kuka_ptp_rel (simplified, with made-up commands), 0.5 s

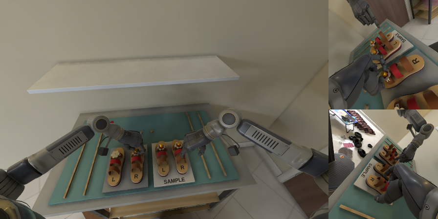R joints 51 71 -90 99 101 -71 -56, 399 -100 139, 0 0 -100, -17 99 0, 43, tips 15 7 125, 15 87 125, 7 43 74, -10 40 66, -22 39 59. L joints 63 63 -93 96 91 -65 -52, 432 159 88, 0 0 -100, -18 98 0, 0, tips 8 -36 106, 28 -58 108, 6 -43 73, -9 -40 65, -21 -39 59. Torso joints 602. Base. Camera 116 4 669, 73 4 -68, 5 -100 0

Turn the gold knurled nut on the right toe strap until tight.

R: PTP_REL {A1 0.07, A2 0.01, A3 -0.03, A4 0.15, A5 -0.04, A6 0.04, A7 0.07}
R: GRIP(42.7)
L: PTP_REL {A1 0.11, A2 -0.02, A3 -0.04, A4 0.14, A5 -0.05, A6 0.01, A7 0.03}
L: GRIP(7.5)
L: SET_thumb({thumb_x 13.0, thumb_y 2.2, thumb_z -0.6})
L: SET_index({index_x -12.0, index_y -4.1, index_z -0.5})
